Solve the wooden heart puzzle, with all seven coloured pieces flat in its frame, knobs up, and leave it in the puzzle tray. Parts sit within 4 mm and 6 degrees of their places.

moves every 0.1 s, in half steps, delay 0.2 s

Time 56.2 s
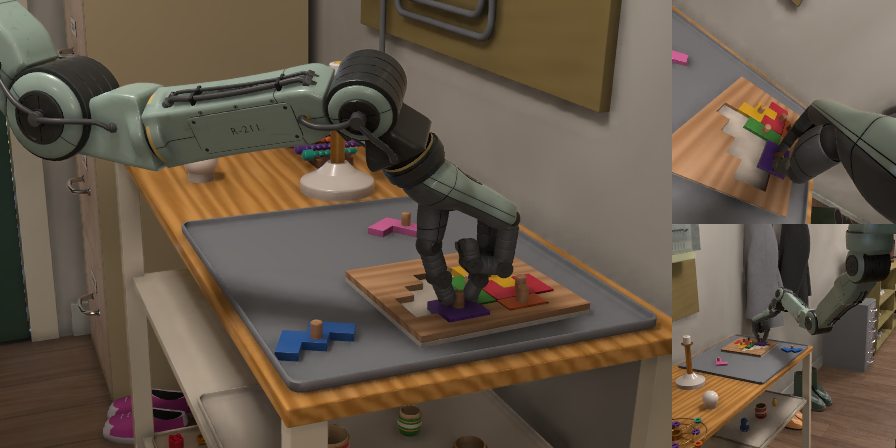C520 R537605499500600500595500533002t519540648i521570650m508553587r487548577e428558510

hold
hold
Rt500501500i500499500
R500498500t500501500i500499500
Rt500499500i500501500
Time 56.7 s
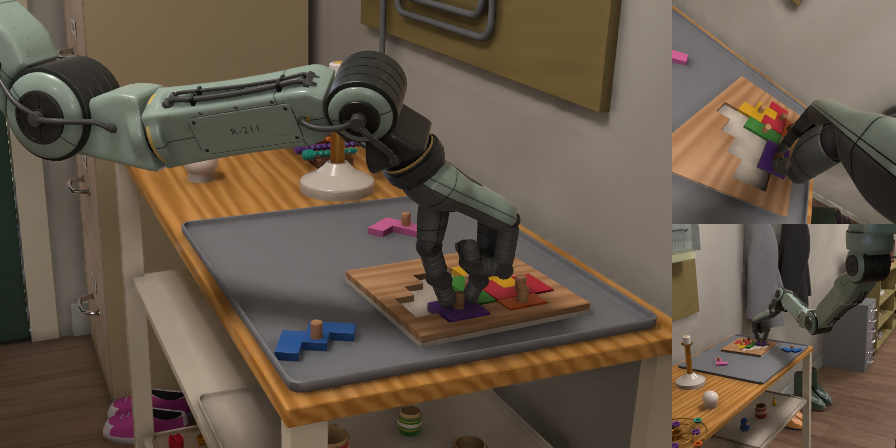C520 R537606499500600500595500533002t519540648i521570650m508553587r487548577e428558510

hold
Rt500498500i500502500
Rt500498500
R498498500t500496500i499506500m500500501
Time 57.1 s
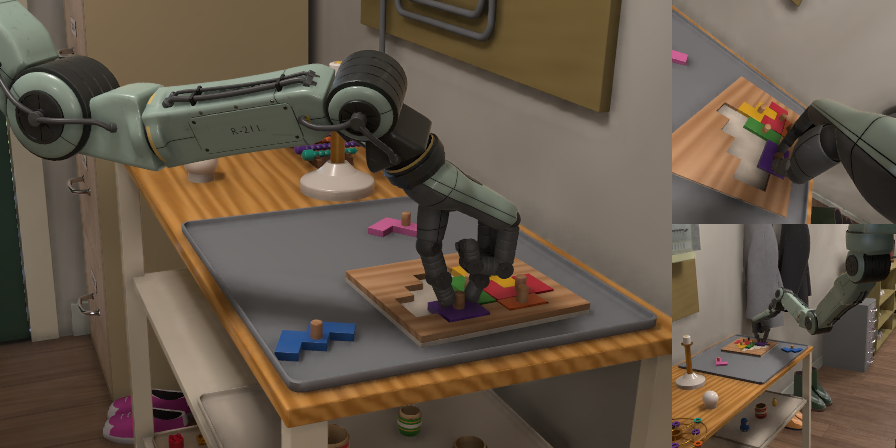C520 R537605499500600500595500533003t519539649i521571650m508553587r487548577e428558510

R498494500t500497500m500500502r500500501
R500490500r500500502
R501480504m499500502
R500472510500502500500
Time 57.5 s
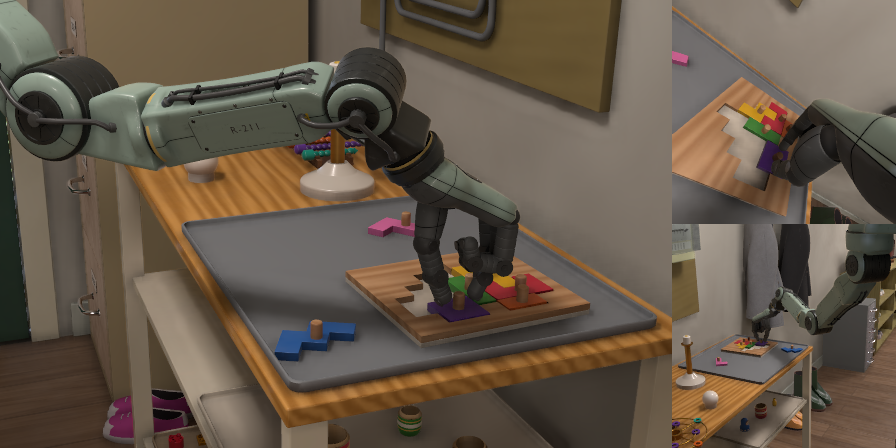C520 R536605499500600500595500533010t519536649i521576650m508553588r487548578e428558510

R495476533500504500500
R491486558500506500500
R488494583500508500500
R485498603500510502500
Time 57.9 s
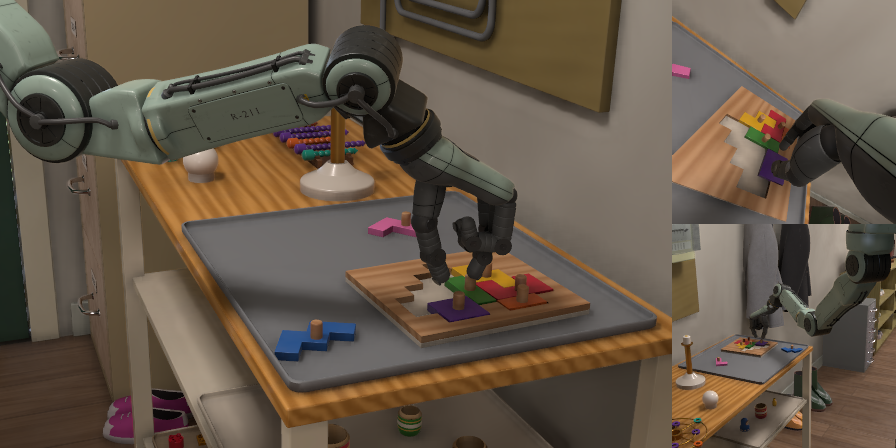C520 R536600504501600500595499530010t519535649i521577650m508553589r487548579e428559512

R484500610500510502500
R484500610500510500500
R484502610500510500500
R484500612500510500500
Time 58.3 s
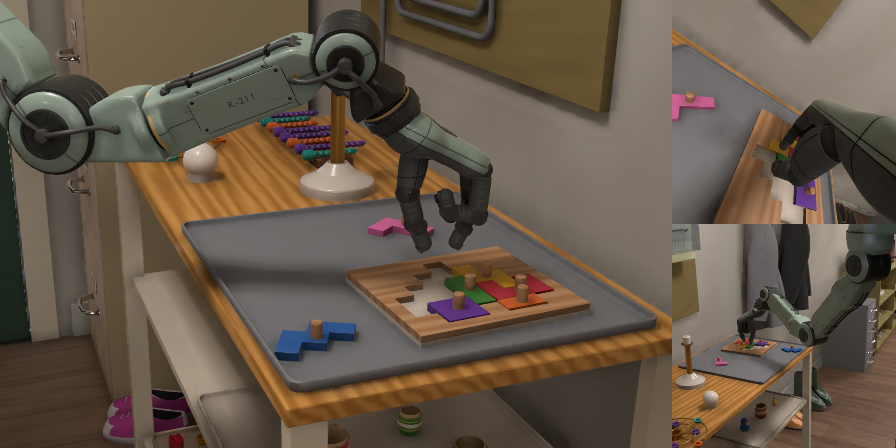C520 R532599526500600500597500523010t519535649i521577650m508553589r487548579e423566524

R484498612500510500500
R484500610500510500500
R485502603500510500500
R485504591500510500500
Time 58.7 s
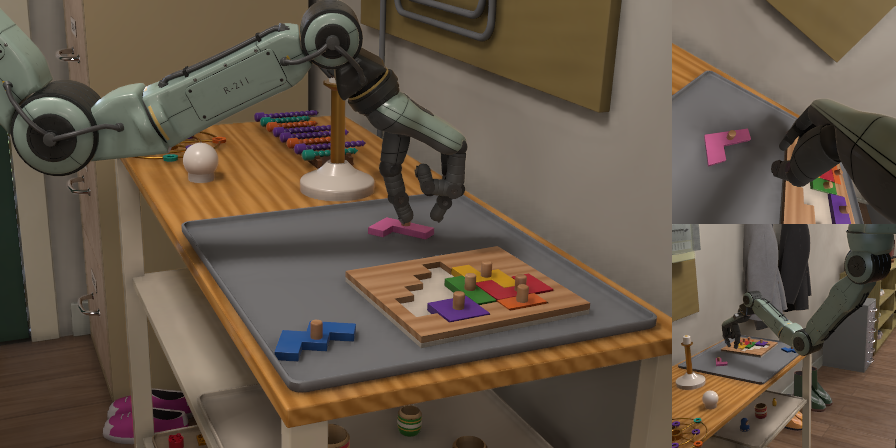C520 R529599551500600500599500515010t519535649i521577650m508553589r487548579e419570536

R490508566502506502500
R494508539502502502500
R498506516500502500500
R499504504
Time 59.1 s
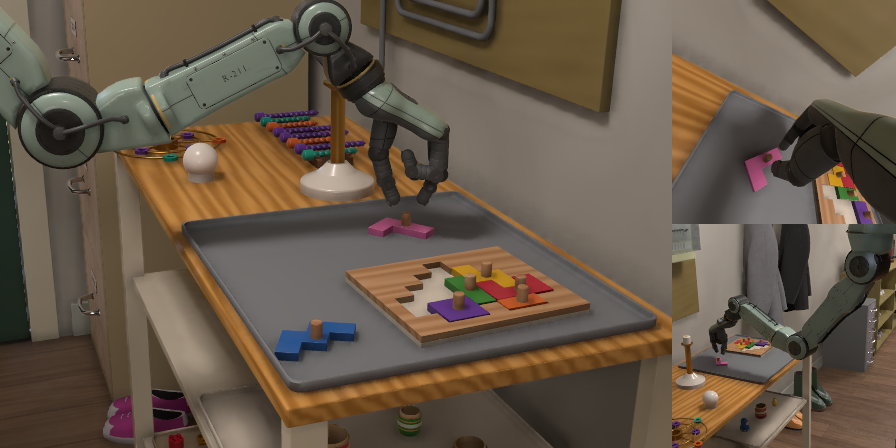C520 R526600569500600500600500509010t519535649i521577650m508553589r487548579e417571545

hold
hold
hold
hold
hold
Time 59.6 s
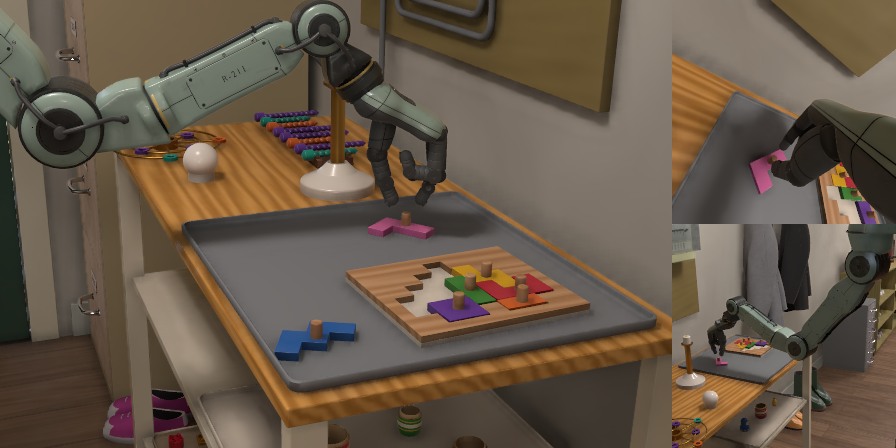C520 R526601570500600500600500508010t519535649i521577650m508553589r487548579e416571547

R500502500
R500506500
R500512500
R500518500
R500522500
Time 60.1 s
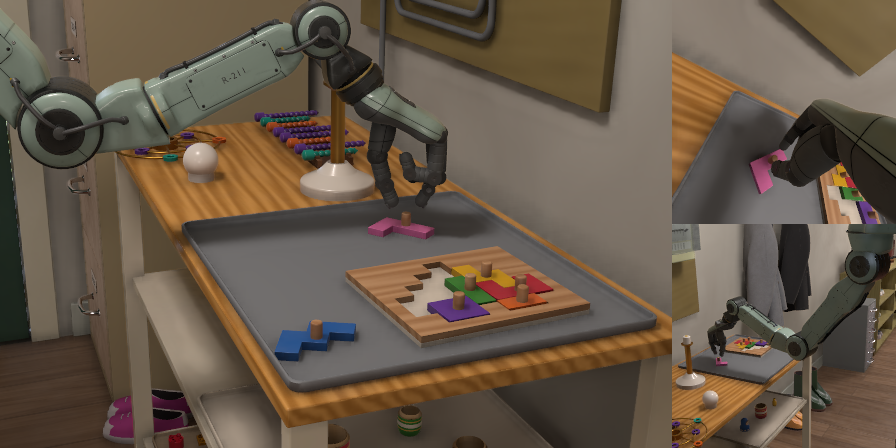C520 R526602570500600500600500508010t519535649i521577650m508553589r487548579e416571546

R500520500t500502500i500497500
R500514500t501505500i501494500
R502506500
Rt500504500i501494500
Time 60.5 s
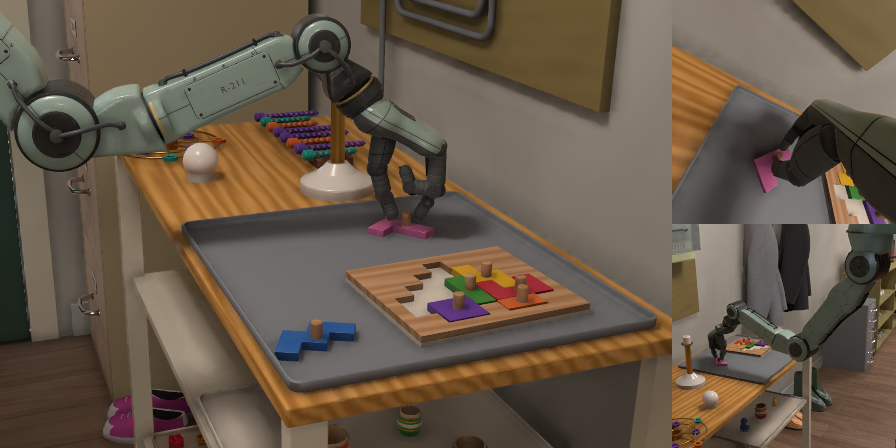C520 R526606570500600500600500508009t519536649i521575650m508553589r487548579e415572546

R500500500t500504500i501494500
Rt500504500i501494500
Rt500501500i500498499m500500499
Rm500499498r500500499
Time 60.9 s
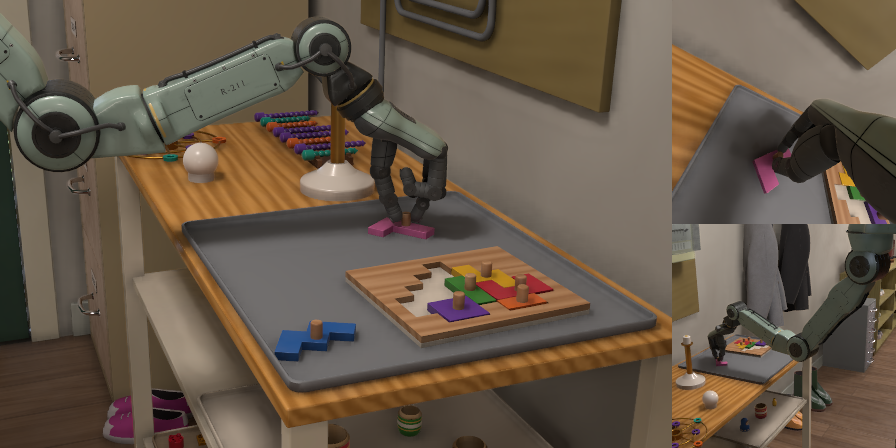C520 R526607570500600500600500508001t520541649i522570651m507553589r487548579e415572546

Rt500501499r500500498
Rm500500498
hold
hold
R500494500
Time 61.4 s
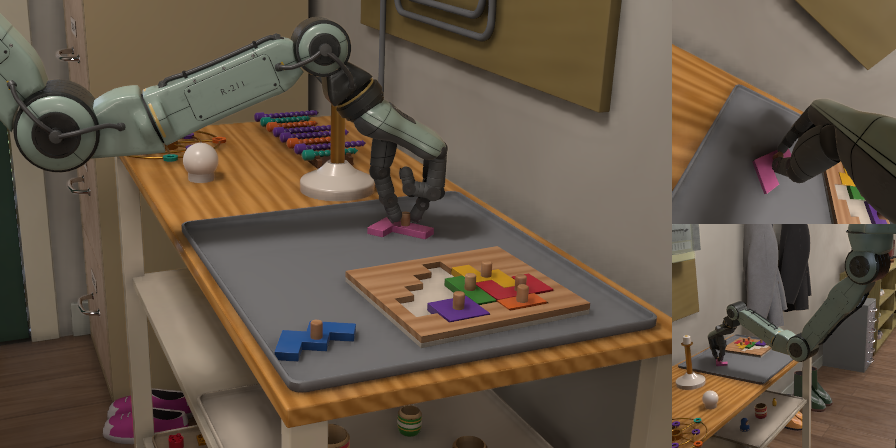C520 R526607570500600500600500508002t520540649i522569650m508553587r487548578e415572546

R500488500
R500472498
R501460494500496500500
R501456480500490500500
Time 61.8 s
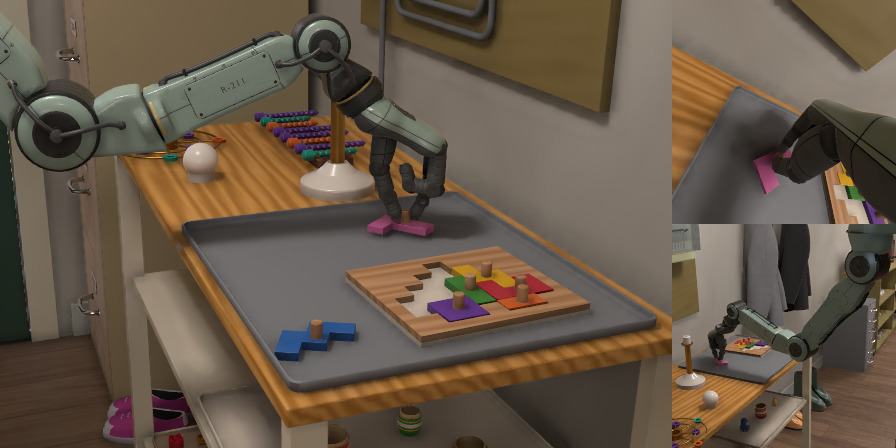C520 R526605570500600500600500508002t520540649i522569650m508553587r487548577e415572546

R502464457500480500500
R503478427500468500500
R506490404500458502500
R508496392502452502500
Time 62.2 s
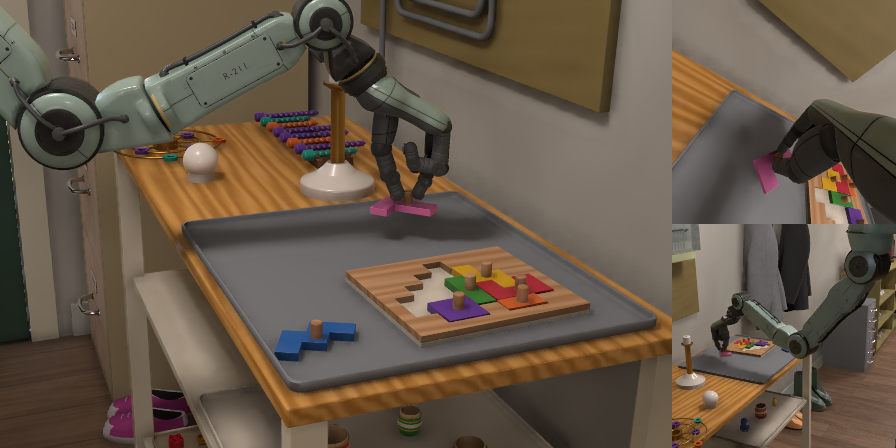C520 R527597563501600499598500520002t520540649i522569650m508553587r487548577e418571543

R507498388502450500500
R505500386500450500500
R505500388500450500500
R505500400500454500500
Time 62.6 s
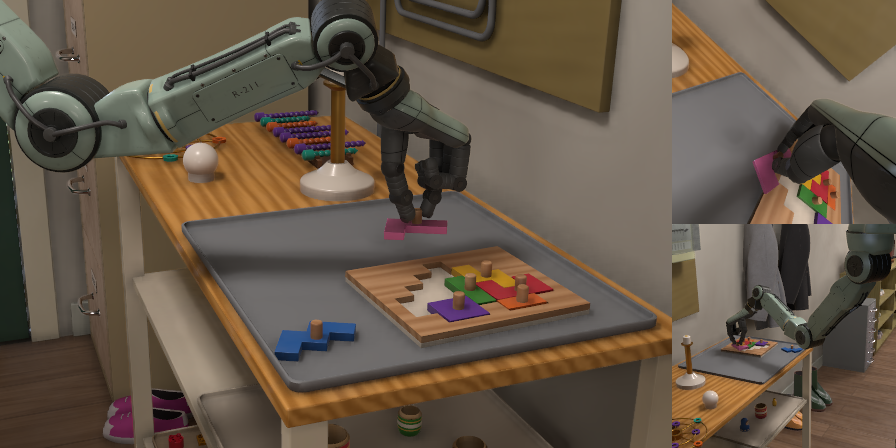C520 R528596539500600500584500554002t520540649i522569650m508553587r487548577e423567529

R505500410500460500500
R504500420500464500500
R503500429498468500500
R504502445498474500500
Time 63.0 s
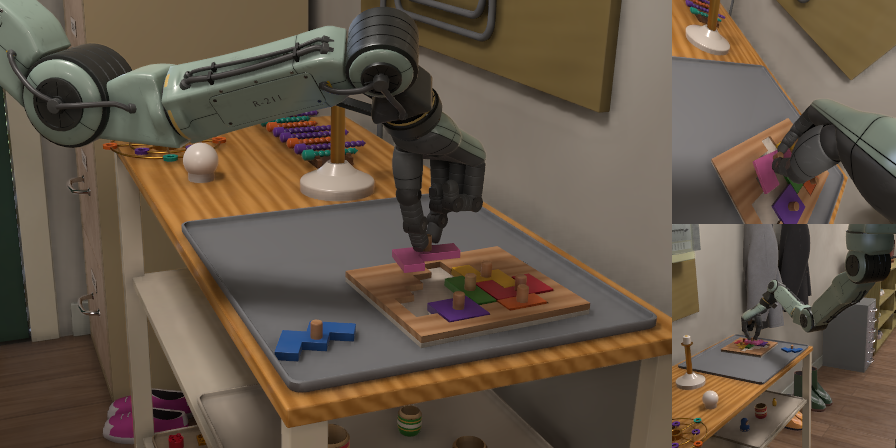C520 R529596517500600501561499579002t520540649i522569650m508553587r487548577e432555514

R501504469500486500500
R500506488500496500500
R500506498
R500504502498500500500
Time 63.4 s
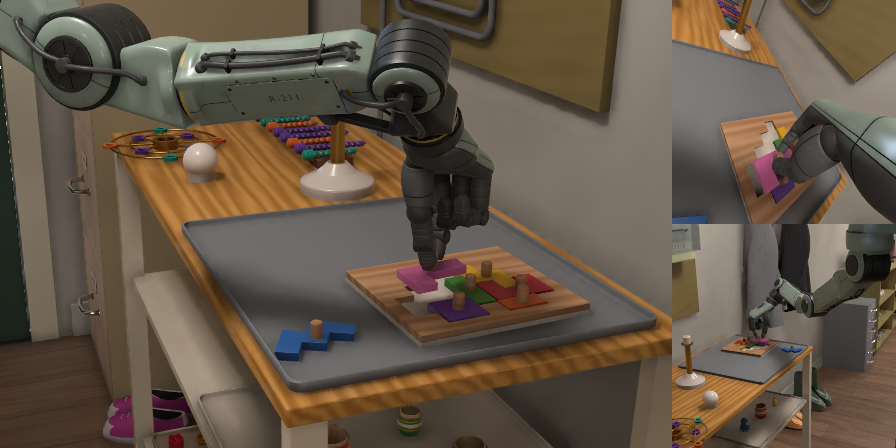C520 R530597507500600501548499588002t520540649i522569650m508553587r487548577e438543505

R500502502
hold
hold
hold
hold
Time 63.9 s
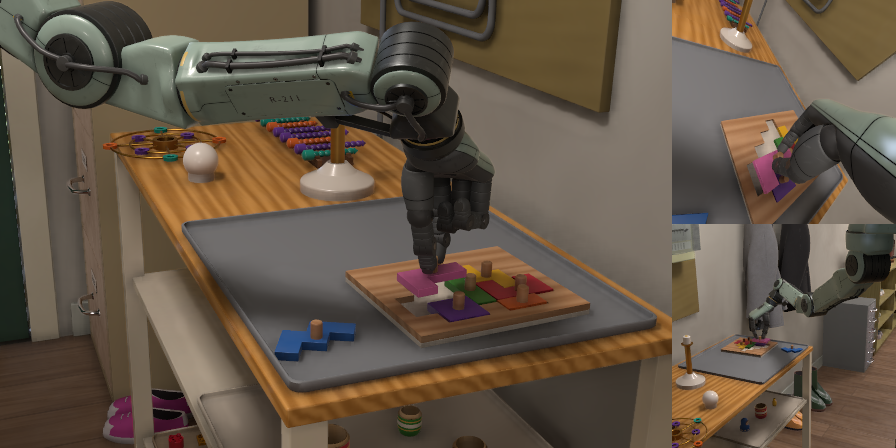C520 R530598507500600500548500588002t520540649i522569650m508553587r487548577e438543505

R500504500
R500508500
R500512498
R500514498
R498514500
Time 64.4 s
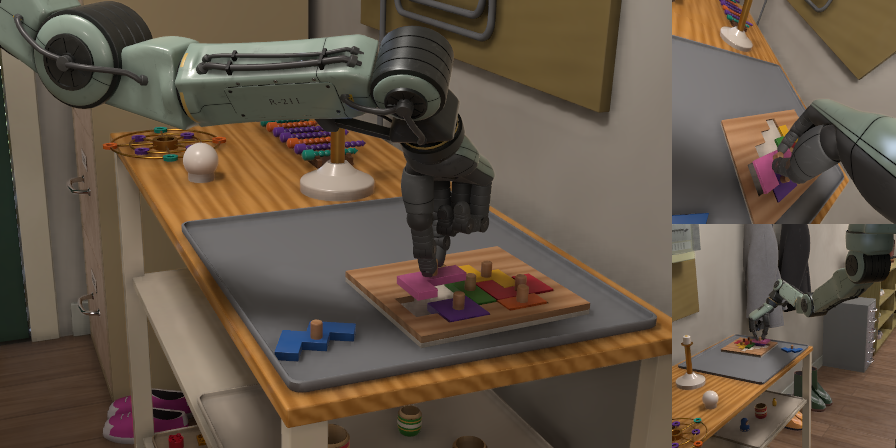C520 R530599507500600500548500588002t520540649i522569650m508553587r487548577e438543505

R498514500
R500514500
R500510500
R500508500
